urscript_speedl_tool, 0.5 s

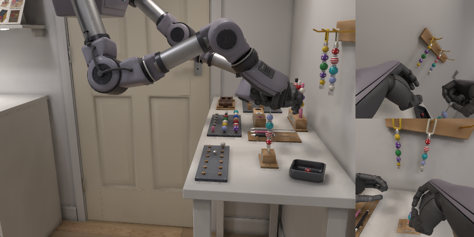R 231 189 818, 12 90 43, 91 7 -41, 0, tips 15 35 109, 21 54 110, 5 43 68, -12 41 61, -27 38 55. L 296 196 917, -17 19 -97, -93 29 22, 21, tips 15 -29 125, 22 -65 126, 5 -65 125, -12 -65 122, -32 -65 109. Base. Camera 338, -1 25 97, 100 2 0

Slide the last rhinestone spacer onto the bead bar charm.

speedl(in_tool([-0.016, 0.003, 0.031, 0.00, 0.00, 0.00]), a=5) # right
rq_move(254) # right
set_thumb([0.000, 0.000, 0.000]) # right
set_index([0.000, 0.000, 0.000]) # right
set_middle([0.000, 0.000, 0.000]) # right
set_ring([0.000, 0.000, 0.000]) # right
set_little([0.000, 0.000, 0.000]) # right
speedl(in_tool([0.000, 0.000, 0.000, 0.00, 0.00, 0.00]), a=5) # left
rq_move(201) # left
set_thumb([0.000, 0.000, 0.000]) # left
set_index([0.000, 0.000, 0.000]) # left
set_middle([0.000, 0.000, 0.000]) # left
set_ring([0.000, 0.000, 0.000]) # left
set_little([0.000, 0.000, 0.000]) # left
set_base([0.000, 0.000, 0.000])
